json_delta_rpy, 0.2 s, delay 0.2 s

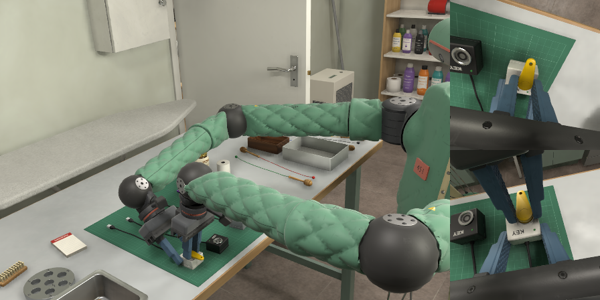R 824 -94 20, -44 60 -67, 81 59 1, 44. L 812 -68 45, 11 -14 -98, 81 59 1, 21. Camera 998 924 750, -26 -88 -40, -95 31 -6

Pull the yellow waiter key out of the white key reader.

{"right": {"grip": 0.27}, "left": {"position": {"x": -1.3, "y": 1.8, "z": 12.6}, "grip": 0.00}}
